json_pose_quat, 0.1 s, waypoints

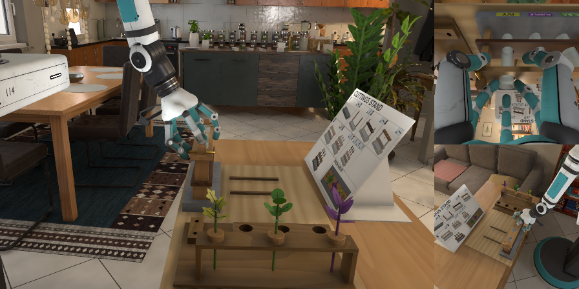R 478 231 174, 51 -1 -86, 70 59 40, 61, tips 0 -55 147, 52 -17 147, 12 16 148, -24 33 146, -18 -7 148. Base. Camera 527 -672 475, -1 95 -32, 100 1 2
{"arm": {"position": [0.478, 0.231, 0.174], "rotation": [0.236, 0.439, 0.859, 0.114], "gripper": 0.061, "thumb": [0.000, -0.055, 0.147], "index": [0.052, -0.017, 0.147], "middle": [0.012, 0.016, 0.148], "ring": [-0.024, 0.033, 0.146], "little": [-0.018, -0.007, 0.148]}, "base": [0.000, 0.000, 0.000]}

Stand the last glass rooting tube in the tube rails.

{"arm": {"position": [0.478, 0.231, 0.173], "gripper": 0.062, "index": [0.052, -0.017, 0.146], "middle": [0.016, 0.022, 0.148], "little": [-0.021, -0.008, 0.148]}, "base": [0.001, 0.000, 0.000]}
